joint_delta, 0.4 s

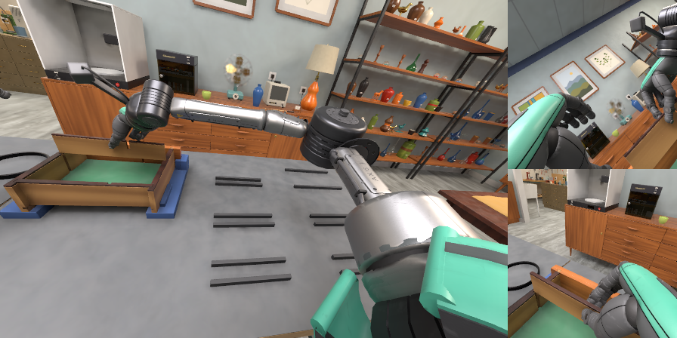R joints 119 43 -99 95 -124 52 -82, 700 -96 131, 32 45 -83, 92 -36 16, 0, tips 16 38 123, 17 53 124, 5 51 123, -10 41 57, -20 34 61. L joints 83 37 -51 72 138 -36 -74, 719 68 204, 49 -69 -53, -18 52 -84, 69, tips 15 -5 124, 21 -89 125, 4 -89 125, -12 -89 121, -27 -90 109. Torso joints 147. Base. Head -42 21. Camera 184 -63 365, 57 -63 -52, -65 -74 17

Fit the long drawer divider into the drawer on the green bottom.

R494500498502491496506500t502526488i503483492m500489494r500500501l501500500 L500500500500500500500501t500501500i500500500m500500500r500500500l500499500 B500500500
